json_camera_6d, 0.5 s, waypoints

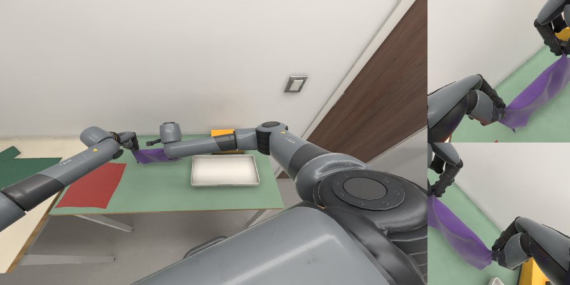R -200 12 737, 0 63 77, -24 -75 62, 0, tips 17 35 123, 24 50 125, 6 46 124, -14 43 56. L -396 28 722, 0 63 78, -3 77 -63, 0, tips 16 -35 125, 24 -49 124, 6 -50 125, -14 -43 56. Base. Camera 738, 0 -63 -78
{"right": {"position": [-0.200, 0.012, 0.737], "rotation": [-0.971, 0.186, -0.148, -0.238, -0.750, 0.617], "gripper": 0.000, "thumb": [0.017, 0.035, 0.123], "index": [0.024, 0.050, 0.125], "middle": [0.006, 0.046, 0.124], "ring": [-0.014, 0.043, 0.056]}, "left": {"position": [-0.396, 0.028, 0.722], "rotation": [1.000, 0.021, -0.020, -0.028, 0.775, -0.632], "gripper": 0.000, "thumb": [0.016, -0.035, 0.125], "index": [0.024, -0.049, 0.124], "middle": [0.006, -0.050, 0.125], "ring": [-0.014, -0.043, 0.056]}, "base": [0.000, 0.000, 0.000]}

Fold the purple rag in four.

{"right": {"position": [-0.194, 0.070, 0.750], "rotation": [-0.971, 0.186, -0.148, -0.238, -0.750, 0.617], "gripper": 0.000, "thumb": [0.021, 0.063, 0.111], "index": [0.023, 0.033, 0.117], "middle": [0.006, 0.034, 0.116], "ring": [-0.013, 0.043, 0.056]}, "left": {"position": [-0.394, 0.087, 0.735], "rotation": [1.000, 0.021, -0.020, -0.029, 0.775, -0.632], "gripper": 0.000, "thumb": [0.021, -0.070, 0.109], "index": [0.023, -0.036, 0.118], "middle": [0.006, -0.035, 0.117], "ring": [-0.013, -0.042, 0.057]}, "base": [0.000, 0.000, 0.001]}
